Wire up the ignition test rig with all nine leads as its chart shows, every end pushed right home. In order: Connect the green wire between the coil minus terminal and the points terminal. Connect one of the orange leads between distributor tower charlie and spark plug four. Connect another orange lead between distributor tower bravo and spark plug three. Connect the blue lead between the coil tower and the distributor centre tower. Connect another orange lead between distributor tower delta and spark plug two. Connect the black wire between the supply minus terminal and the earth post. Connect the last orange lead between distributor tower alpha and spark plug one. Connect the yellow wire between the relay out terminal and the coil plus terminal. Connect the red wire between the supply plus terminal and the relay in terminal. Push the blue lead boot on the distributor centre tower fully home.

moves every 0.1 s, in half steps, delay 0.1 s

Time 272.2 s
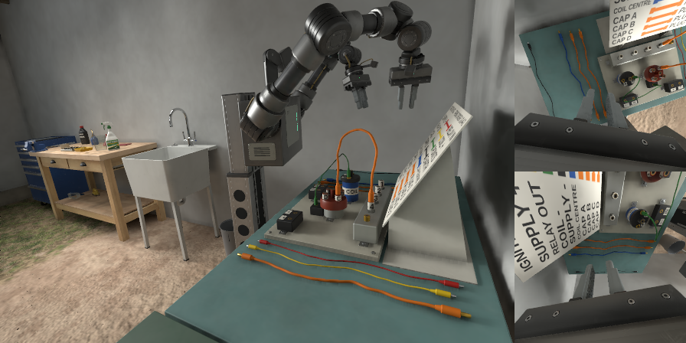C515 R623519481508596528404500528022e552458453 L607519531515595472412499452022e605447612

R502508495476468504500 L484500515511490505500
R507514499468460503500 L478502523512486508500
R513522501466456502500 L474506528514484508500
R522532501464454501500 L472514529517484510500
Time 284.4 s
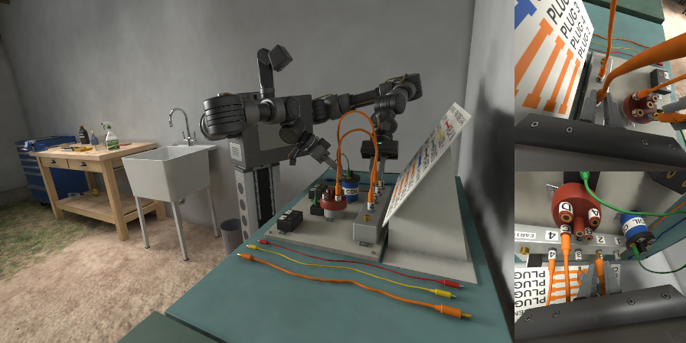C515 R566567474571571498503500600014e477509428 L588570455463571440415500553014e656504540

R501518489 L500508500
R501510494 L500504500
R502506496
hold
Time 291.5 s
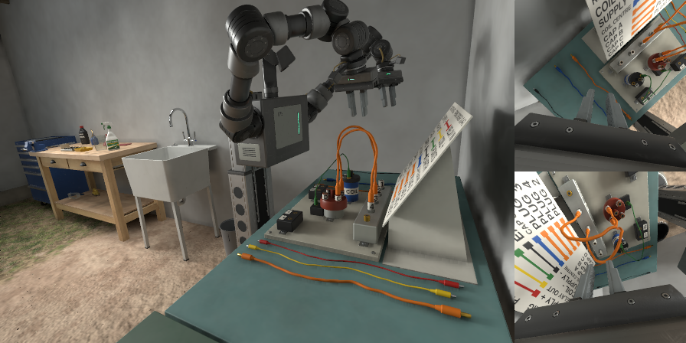C515 R579519460519595523424500565022e502460435 L629519523503595468400500492022e630458608

B500500564
B500500554
B500500545
B500500533
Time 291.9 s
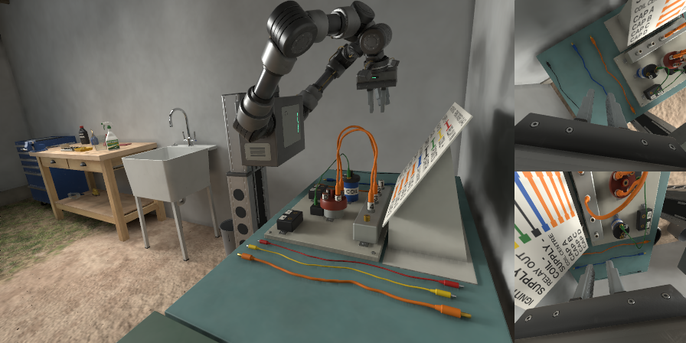C515 R598519476514596526413500549022e527460437 L635519548509595469404500473022e620458631

R497500497 B500500521
L498500495
R498500495
hold
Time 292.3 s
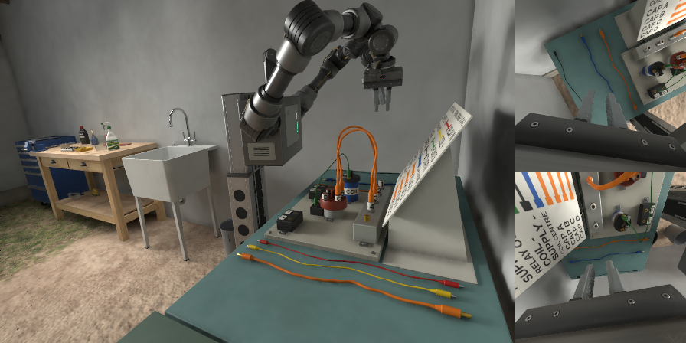C515 R604519483512596527410500543022e536460438 L636519557511595470406500466022e615458639

hold
hold
hold
R491500544503482499508 L524500482495492498504
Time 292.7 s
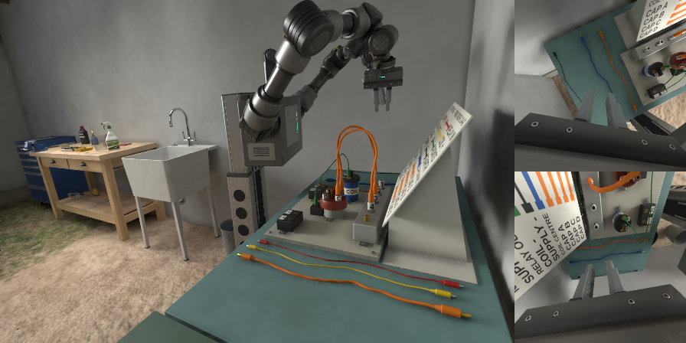C515 R604519482513595527410500543022e536460438 L636519556511595470406500466022e615458638

R484500589505466498500 L545500463491482496500
R478504620505456498500 L562504451489476495500
R479508629505456498500 L567508449487476494500
R479516633507456499500e552500541 L570516448487476494500
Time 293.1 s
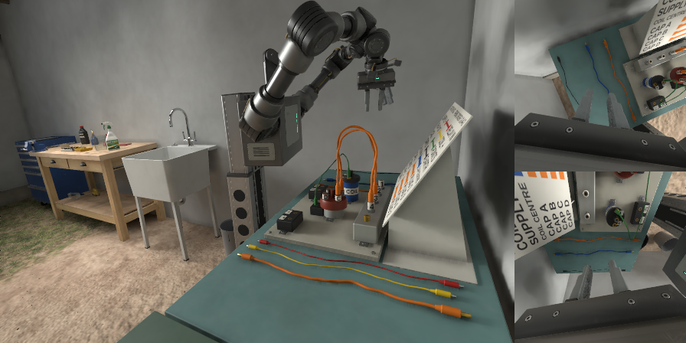C515 R601519496508595531403500525030e540460441 L643519550516593467410500457026e618459634

R478524631506458501500 L565526448488478492500
R478538631506458501500 L562538445488478492500
R481550623506460501500 L559550448489478491500
R484566618508458501500 L555562446491478491500
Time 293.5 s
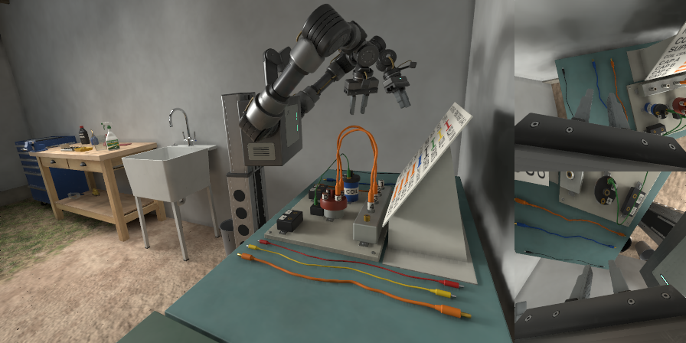C515 R596524523498594535400500495030e552461451 L657524539525589463418500443026e623464625

R484576612508458501500 L552574449491478491500e527540451
R485588601506460501500 L545582450489478491500e526544453
R486596593506460501500 L539592454489476491500
R489604583506462501500e568556573 L534598458491476491500
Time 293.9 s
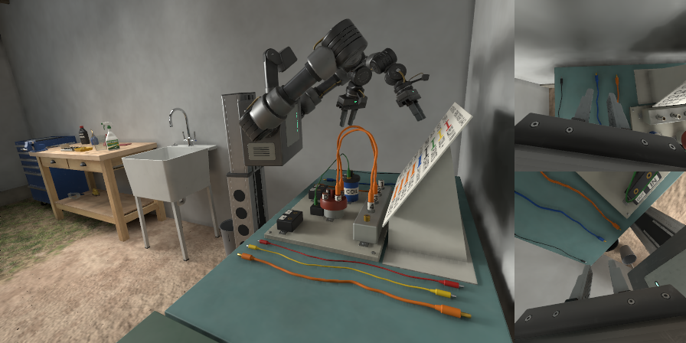C515 R592539546486592537406499466030e568468464 L668538529536585462428500431026e629472615

R491614573505462502500e563562575 L530606463492478490500
R491620559505462502500e557568572 L526612468492478490500
R491624549505462502500 L521616472492478490500
R491622540504468502500 L519616478493480490500
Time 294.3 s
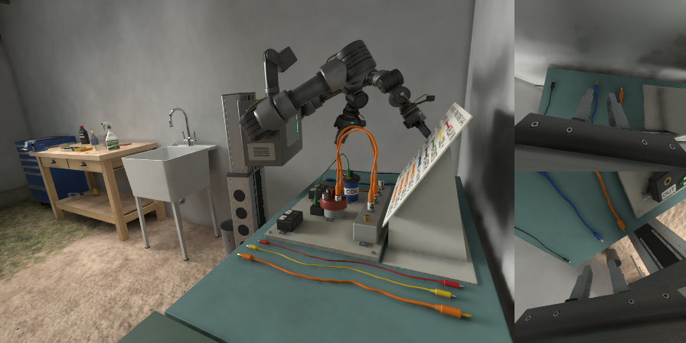C515 R590561561474590535419499442030e581481480 L674559521547581464440500420026e634486605

R490616531502474501500 L514610484495486491500
R487600525503482499500 L512600488496490494500
R484578521503490499500 L509582491497494497500
R483554519 L508560493499496497500e503542479
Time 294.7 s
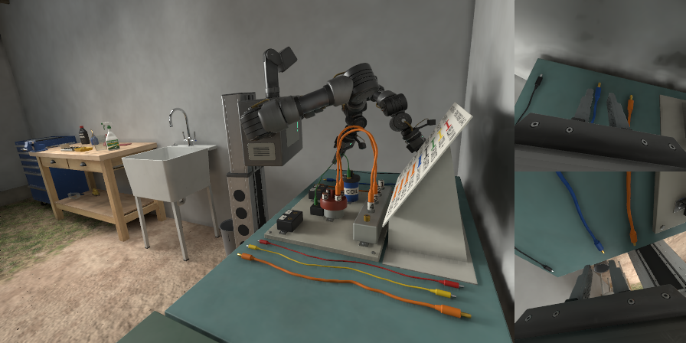C515 R588585568467589531432500427030e589496491 L678582518555577467449500414026e637501596

R484534517 L506542492e499526482
R487520514 L505526494
R491512509 L501516498
L501506498
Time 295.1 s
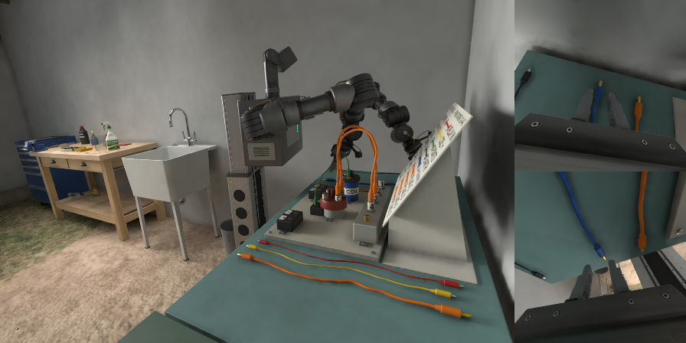C515 R584593571466589531433500426030e590503495 L680592516556576468450500413026e638508593

R499500502
hold
L500500500
R500500500
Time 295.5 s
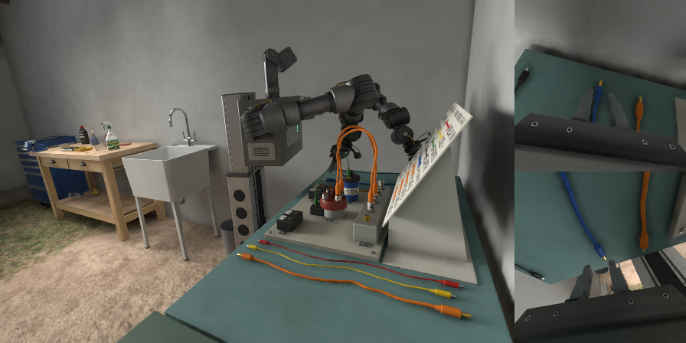C515 R584594572467589531433500426030e591503495 L680593516557576468450500413026e638509592

hold
R500500500500498500500
hold
hold
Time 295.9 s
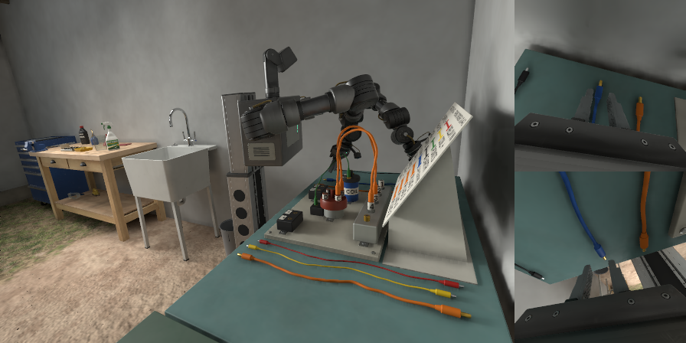C515 R584594572466589531433500426030e591503495 L680593516557576468450500413026e638509593

R495516502513500515500e505532480 L509516495497500497500
R490534507525502527500 L518534489495500491500
R491542505529502533500 L521548488495500491500
R492540503525500527500 L521544488495502491500
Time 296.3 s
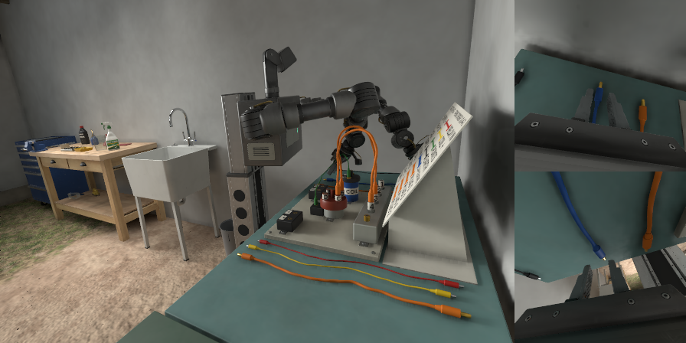C515 R583598573456581540433500426030e591510492 L682597515559573466450500413026e638512592

R495534502517500516500 L511538494
R494528504507500508500 L503530499
R499520502 L500520500
R500516500500500500470 L498514499500500500474
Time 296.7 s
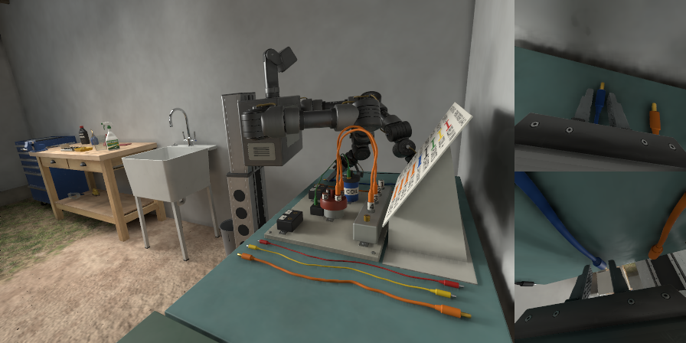C515 R582605573448571547433500426030e592523488 L684605514561571464450500414026e638519591

hold
hold
hold
hold
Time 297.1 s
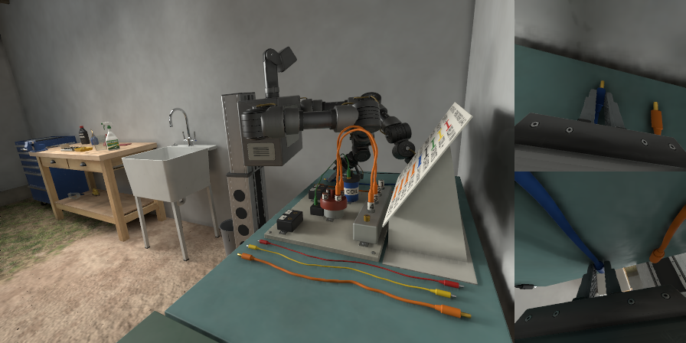C515 R582606573448571547433500426015e592524489 L684606513561571464449500414014e638521590

hold
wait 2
R497470497497498497500 L495462515503494508500
R496434489494494493500 L487422529508488517500
R496408480490488489500 L479390541513482526500e494406508
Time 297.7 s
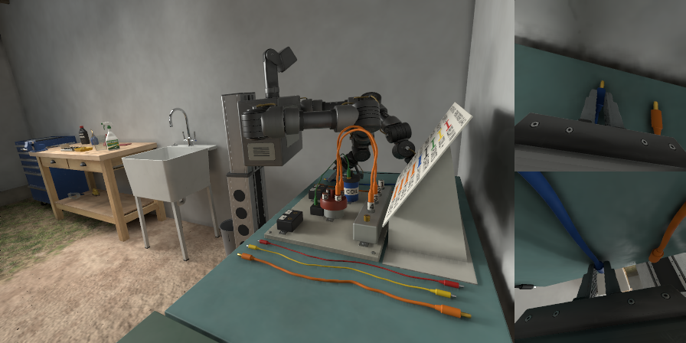C515 R582605573448571547433500426015e592523488 L684604514560572466451500413014e638519591

R492406474489486486500 L468388551516476532500e487402505
R492406470488484483500 L460386563518472539500e484404510
R492410465486482483500 L454392571517470545500e483414514
R493414462485480480500 L449396573514468546500e475408515
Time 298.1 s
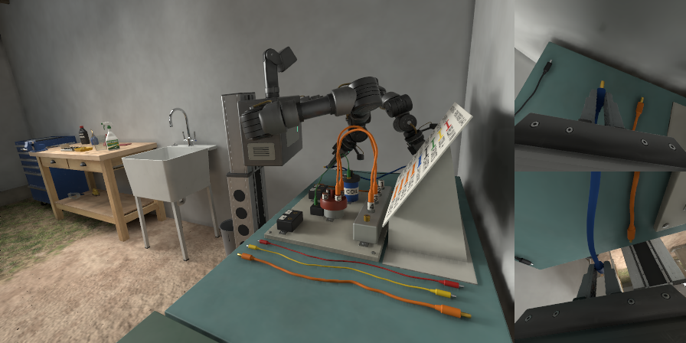C515 R581585568452580537440501420015e590503487 L678582524548586481464499407014e636500594

R494412460486480478500 L442394575513466548500e466398513
R496412456484480477500 L434394573512466547500e459396517
R495414454485480475500 L431396570507468547500e457404522
R500412452486480474500e435390503 L430398567503466546500e458412534
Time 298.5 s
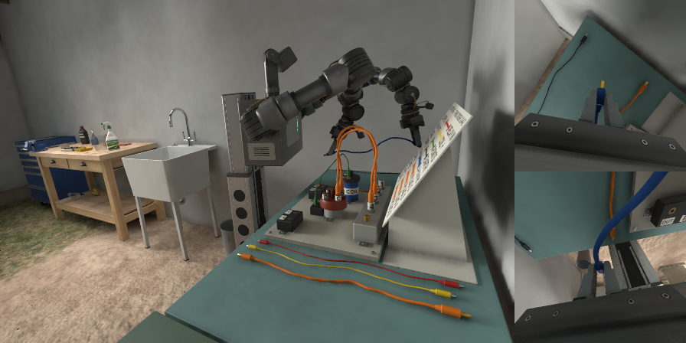C515 R580568560461589522452501412015e582480488 L667561539520598496487499401014e630481598

R505410450486480472500e426392499 L425398567501466547500e459422541
R510412445487478470500e418398498 L421400563498464548500e462432551
R514412440486478467500 L416404559495464548500e466442561
R519412434486478463500 L413408555492462547500e474458581
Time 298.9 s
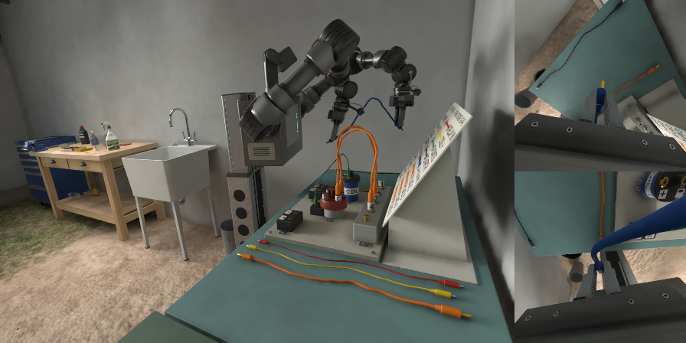C515 R581550549478597509465501406015e567459487 L652541552490599497511499401014e622465607

R527414431488476459500 L411416550488460545500e484476603
R535418428489474456500 L411428545486460544500e497502626
R544424428491476452500 L413442537484460541500e512534637
R552434425493476448500 L418458531483460536500
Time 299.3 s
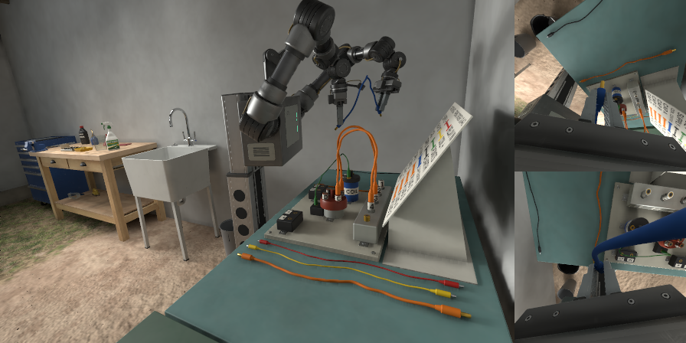C515 R586532535506600500482501402014e547443483 L634524562463591483539499408014e619459627

R557446427494476447500 L426472523483460532500
R562458432497478444500 L434480518483460527500
R560468440499480445500 L443488514484462521500
R554476450504482447500 L457494511486466516500
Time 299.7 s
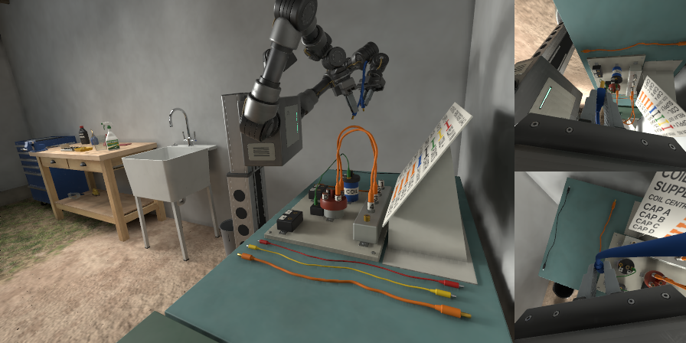C515 R597521521541591499500499400014e533438472 L619517567452579461563500422014e623475654

R546480462513488451500 L469500510491472511500
R533484471519492463500 L481504509494480508500
R521484479524496471500 L489508510498488504500
R511486485
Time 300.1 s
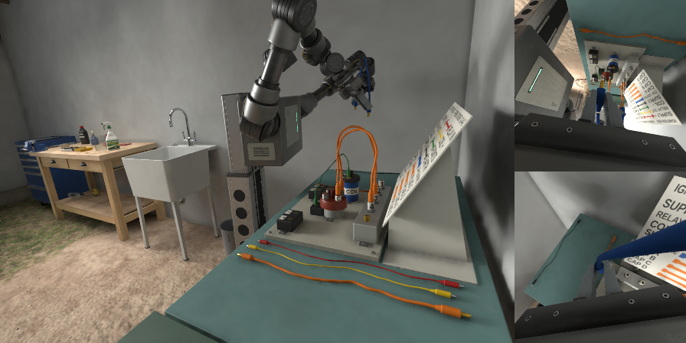C515 R607518514565576501513490401014e532440466 L611515567456571445578500437014e622487667

hold
hold
hold
hold
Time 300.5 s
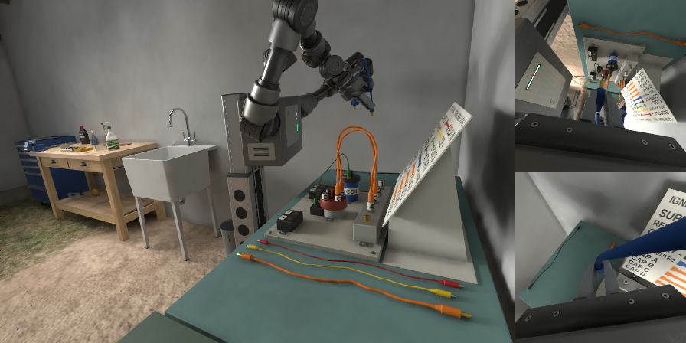C515 R608518513569573500513487402014e532440465 L611515567457570443579500439014e622488668

B500500497
R498488495 B500500489
B500500476
R497488492 L500510509 B500500463
B500500451
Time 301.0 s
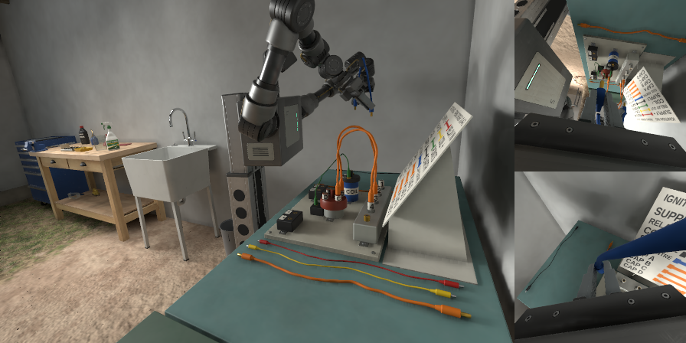C515 R606518510569572497510487401014e529440465 L611515564455569444577499437014e625488664

L501510507 B500500442
R497488492 B500500434
B500500428
B500500424
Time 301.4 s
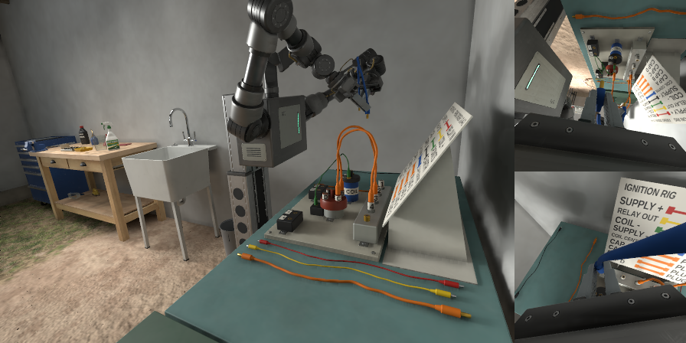C515 R595518493568572486493488401014e511440462 L609515546446570453566500425014e640488643

R496488494527502488500 L504512511 B500500422
B500500422
B500500426
B500500429
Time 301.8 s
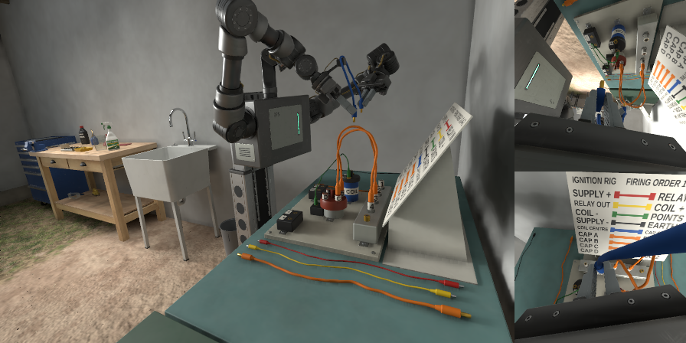C515 R576518475563572471471487405014e488440464 L602515523437570466547500412014e654488611

B500500437
B500500445
B500500455
L510510511 B500500467
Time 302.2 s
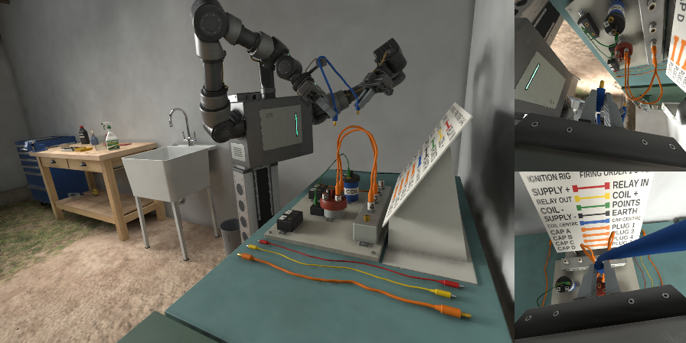C515 R558518463556572459453487413014e469440469 L591515505431570479529500404014e659488582

R498488499 B500500481
R500488500 L512510512 B500500493
L514510513
hold
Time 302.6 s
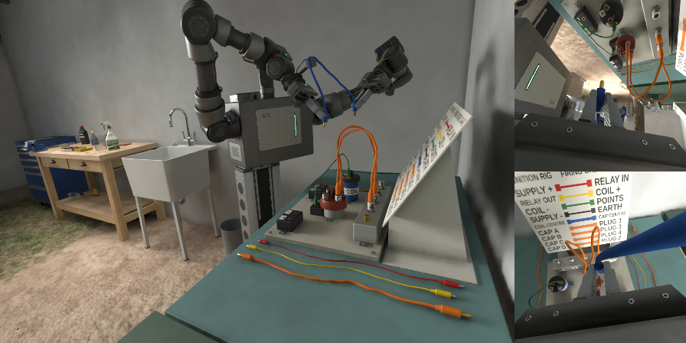C515 R551518460553572456447487416014e462440472 L587515500430570484522500403014e660488571

hold
hold
R498506499501500498500 L498506499500500500500
R500540500505500494500 L503538503
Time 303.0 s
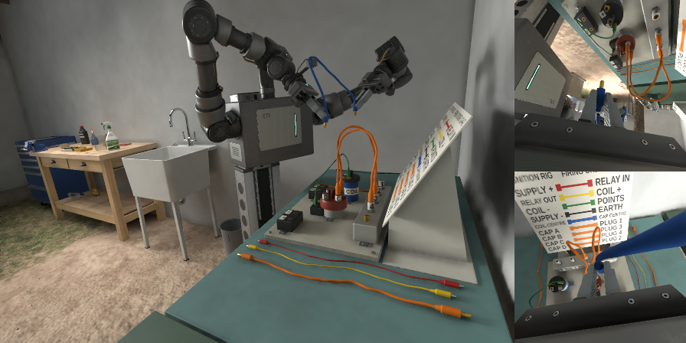C515 R551518460553572456447487416014e463440472 L588515500430570483523500403014e660488572

R504578502519498482500 L511576509499500497500
R501608494520498480500e523558420 L510602507
R501614494519500482500 L511610505503500499500
R503610503520500480500 L511614509
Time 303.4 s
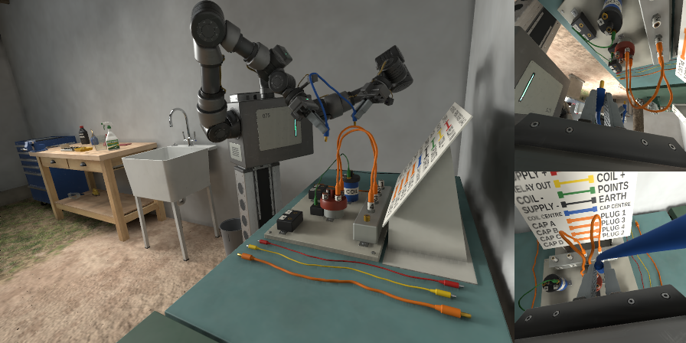C515 R551532460554572456448487415014e472445467 L587527500431570483523499403014e662494572

R505604509 L506610511e509544500
R504596515517500481500 L500602509e507534499
R507584519 L496588505e505532494
R513570526 L489572504
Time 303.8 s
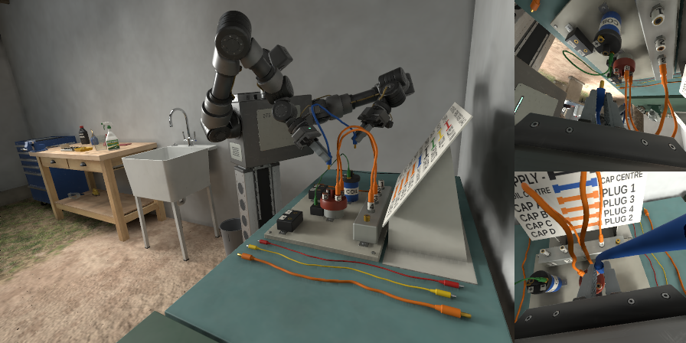C515 R553554461556572458448491415014e489456459 L588548501430570483523500403014e664503571

R517558530 L485558500
R519542531 L485544500
R518534528 L485534500
R513522519 L489520499
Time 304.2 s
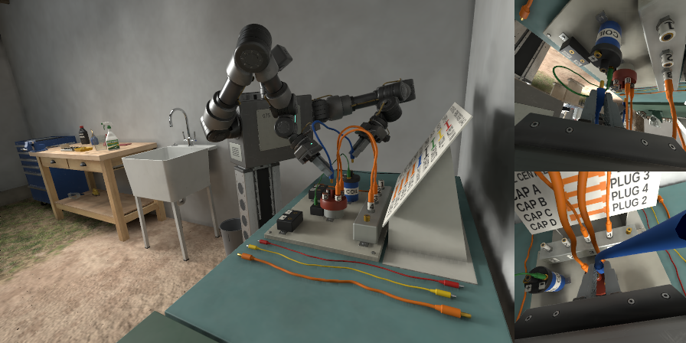C515 R556566466560571462448499415014e502466458 L585561501431570484523500403014e665508568

R508514512 L492512499
R501508507 L496506498
R500504504
hold
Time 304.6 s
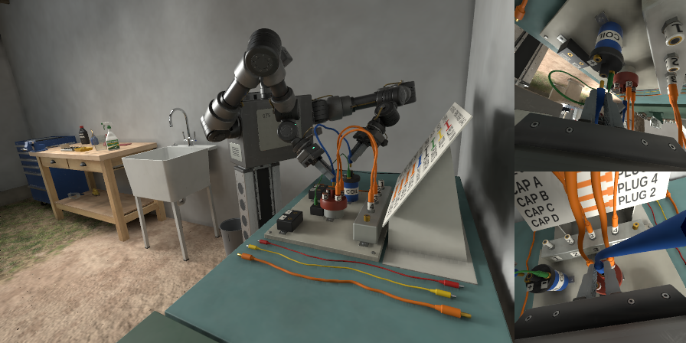C515 R558569469560571463448500415014e508468460 L583564500431570484523500403014e665510566

hold
L498500499
hold
hold
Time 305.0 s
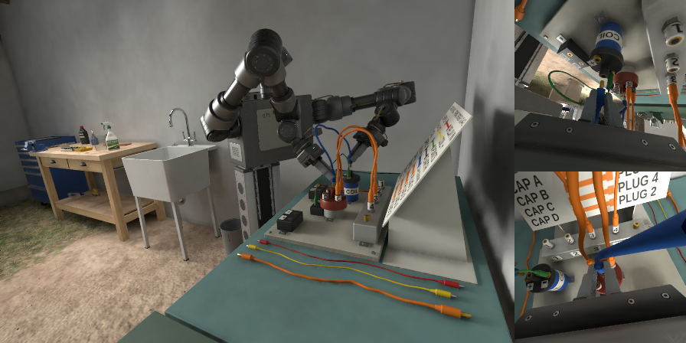C515 R558570469560571463448500415014e508468461 L583564500431570484523500403014e665510566

hold
R500510500 L500510500
R498520499 L497520501501500498500
R499524497 L498522499
R501520498 L500518500
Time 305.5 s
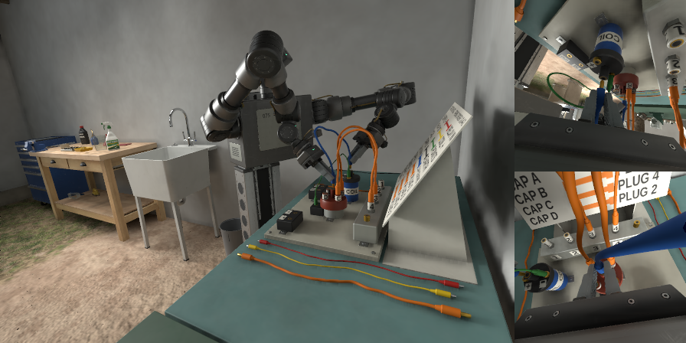C515 R558572469560571463448500415014e509470460 L583566500431571484523500403014e665511566

R500514500e510508502 L500514500
R500512500 L499512502
hold
hold
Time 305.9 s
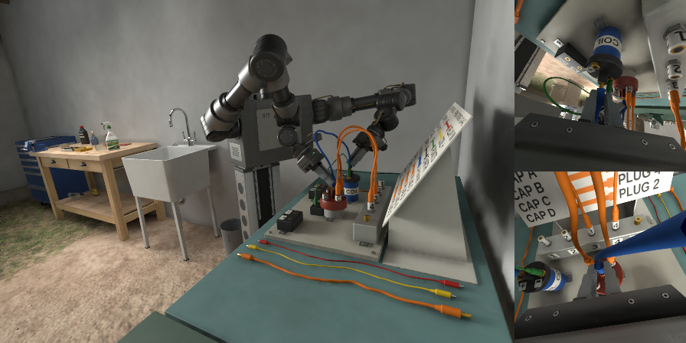C515 R558574469561570463448500415014e511472460 L583568500431571483523500403014e665512565

R501502498502500501500
hold
hold
hold
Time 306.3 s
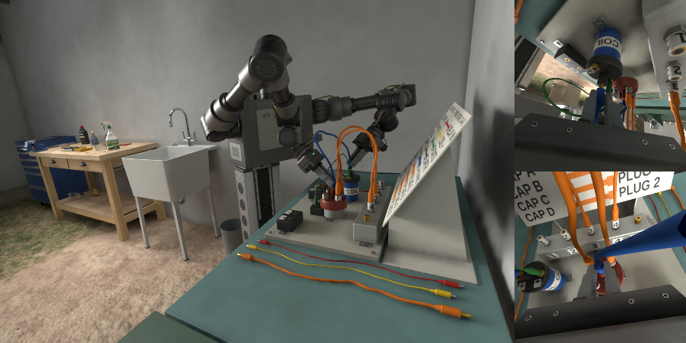C515 R558575469560571463448500415014e511472460 L583569500431571483523500403014e665512565

R500508500 L500508500
R500514500 L500514500
R500520500 L500518500
R500524500 L500524500
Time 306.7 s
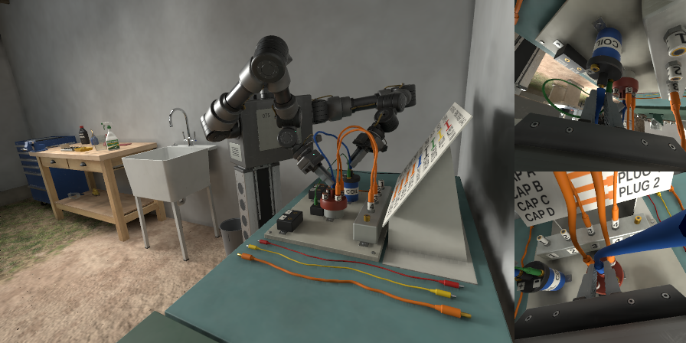C515 R558575469561570463448500415014e512473460 L583569500431570483523499403014e665513565

R501526498 L500526500
R501520498 L500526500
hold
hold
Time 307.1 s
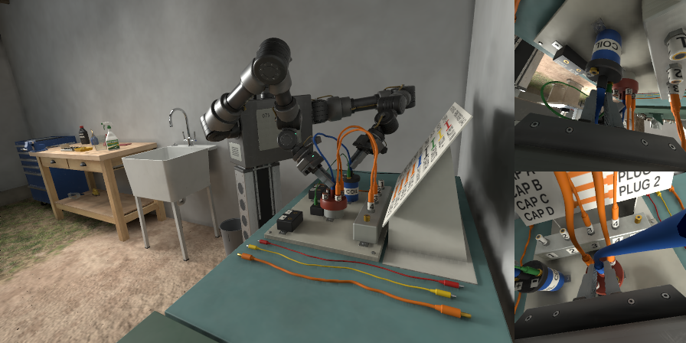C515 R558576469562569462448500415014e514475460 L583571500431570483523499403014e665514565

R500512500503500503510 L500510500503500497510
R498504499503500503508 L500504500503500497508
L500500500
R499500502 L500492500
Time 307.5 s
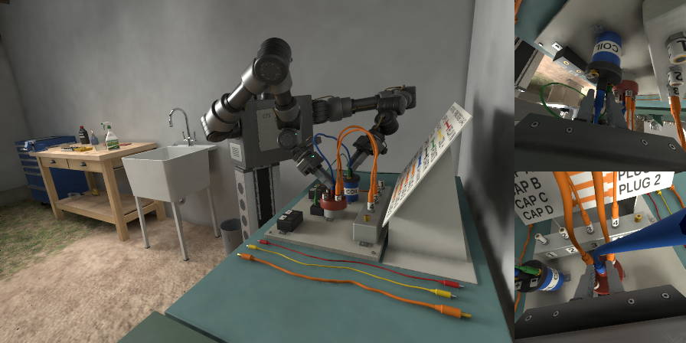C515 R558577469561570463448500415022e514474461 L583572500431570483523500403022e665515565

R490496508502496501500 L505486504
R483496512502492501500 L513478506
R483498514500490500500e491490496 L520476505
R483500512500490500500e500474520 L517478501
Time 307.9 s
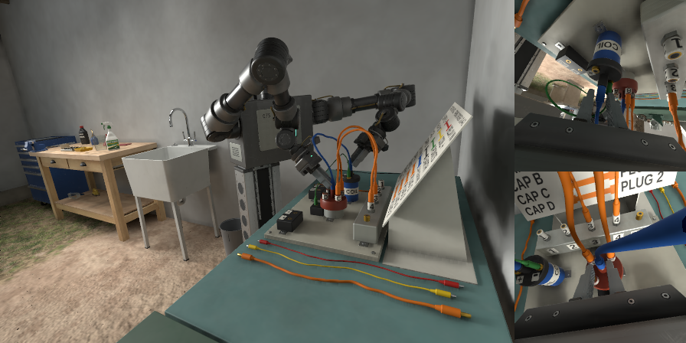C515 R556577470561571466451500413022e512475459 L585568501431571483523500403022e665513567

R485500513500492500500e509454548 L512484503
R489496506e514444566 L507488503
R495492502499498497500e512460551
Re503482521
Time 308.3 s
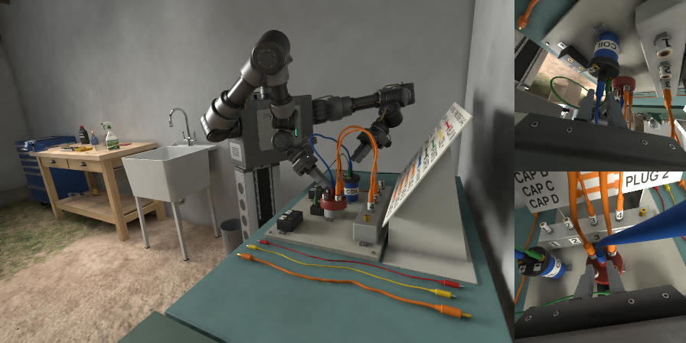C515 R554577472562571468455500411022e513467467 L587565501431571483523500403022e666511569

R496496498
hold
hold
hold
